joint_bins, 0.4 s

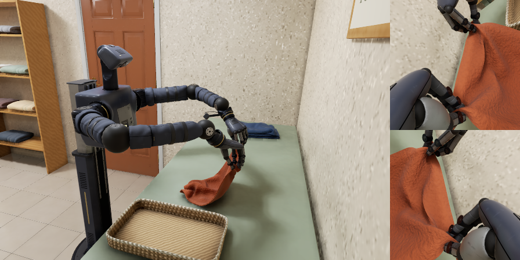R joints 95 40 -95 82 90 -40 -13, 685 -140 207, 29 -1 -96, 59 79 17, 3, tips 16 36 125, 22 53 126, 5 54 126, -12 47 122, -28 49 109. L joints 96 32 -96 84 82 -41 0, 673 65 209, 28 0 -96, -58 80 -17, 0, tips 16 -37 125, 21 -51 126, 5 -52 125, -12 -47 122, -28 -49 109. Torso joints 663. Base. Camera 784 -1120 691, -25 91 -33, 96 27 2

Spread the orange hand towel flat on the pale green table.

149 129 128 138 112 132 142 0 128 128 128 128 128 128 128 128 128 128 128 128 128 128 128 140 130 141 115 155 125 68 0 128 128 128 128 128 128 128 128 128 128 128 128 128 128 128 129 128 128 128
